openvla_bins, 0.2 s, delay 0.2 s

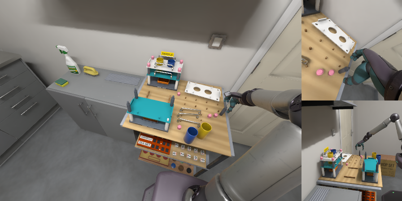R 478 31 739, 1 64 77, 28 -74 61, 72, tips 15 3 125, 24 90 125, 7 90 126, -10 40 66, -21 39 60. Base. Camera 1518, 0 -66 -75

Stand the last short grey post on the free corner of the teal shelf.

128 136 137 128 127 129 87 128 134 128 128 120 128 128 120 128 128 128 128 128 128 128 128 128 128
